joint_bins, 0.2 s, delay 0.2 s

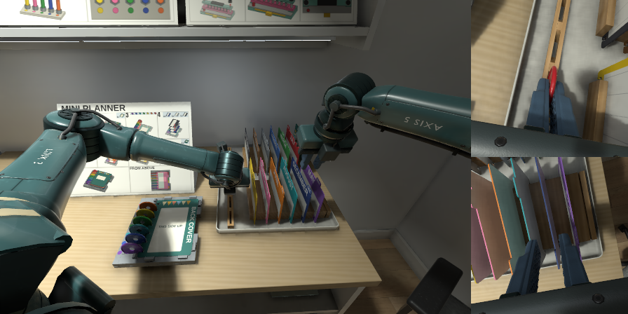R joints 102 5 -96 72 -89 73 38, 557 65 187, 30 16 -94, 50 -87 1, 23. L joints 88 51 -109 109 -136 74 101, 528 286 42, 52 29 -80, 50 -87 1, 4. Torso joints 349. Base. Head 28 35. Camera 107 41 494, 72 38 -57, 47 -88 0

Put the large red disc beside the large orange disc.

128 128 127 128 128 127 128 52 138 141 130 139 135 126 111 0 129 128 128 128 128 128
